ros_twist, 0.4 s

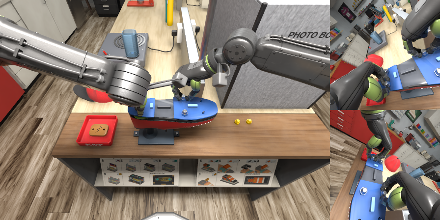R 476 -64 1005, 2 2 -100, 39 92 3, 12, tips 14 34 124, 24 61 125, 6 61 125, -9 40 61, -21 40 55. L 424 76 1005, 2 1 -100, -97 -25 -2, 10, tips 13 -32 123, 24 -59 125, 6 -55 124, -10 -40 61, -21 -40 56. Base. Head 0 50. Camera 99 0 1387, 64 0 -77, 0 -100 0

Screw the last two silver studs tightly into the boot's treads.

right_twist: {linear: {x: -0.002, y: 0.001, z: 0.000}, angular: {x: 0.00, y: 0.00, z: -1.51}}
right_gripper: {position: 0.000}
right_thumb: {thumb_x: 0.001, thumb_y: -0.001, thumb_z: 0.002}
right_index: {index_x: 0.000, index_y: 0.000, index_z: 0.000}
right_middle: {middle_x: 0.000, middle_y: 0.000, middle_z: 0.000}
right_ring: {ring_x: -0.002, ring_y: 0.000, ring_z: -0.008}
right_little: {little_x: -0.001, little_y: -0.001, little_z: -0.007}
left_twist: {linear: {x: 0.001, y: 0.001, z: -0.002}, angular: {x: -0.01, y: 0.01, z: -1.55}}
left_gripper: {position: 0.000}
left_thumb: {thumb_x: -0.002, thumb_y: 0.001, thumb_z: 0.000}
left_index: {index_x: 0.000, index_y: 0.008, index_z: -0.001}
left_middle: {middle_x: 0.000, middle_y: 0.002, middle_z: 0.001}
left_ring: {ring_x: 0.000, ring_y: 0.000, ring_z: -0.004}
left_little: {little_x: -0.003, little_y: -0.004, little_z: -0.007}
cmd_vel: {linear: {x: 0.000, y: 0.000}, angular: {z: 0.000}}
head: {pan: 0.00, tilt: 0.00}
